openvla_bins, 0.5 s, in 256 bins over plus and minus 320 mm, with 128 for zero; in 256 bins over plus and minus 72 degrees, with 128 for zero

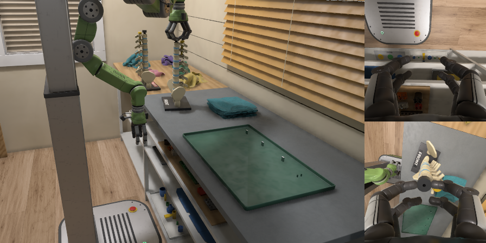R -19 -407 1545, -1 92 38, 82 -21 53, 22, tips 19 -21 131, 18 18 131, -18 14 130, -18 -15 130. L -219 86 1559, -2 92 39, -35 -37 86, 59, tips 18 38 146, 18 -38 147, -18 -38 147, -18 38 147. Base. Camera 1320, 2 -92 -39

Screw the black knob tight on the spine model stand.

128 128 128 128 127 128 48 128 126 128 128 131 129 128 129 128 128 127 128 128 128 128 128 128 128 120 128 128 128 128 128 128 128 128 128 128 128 128 128 128 128
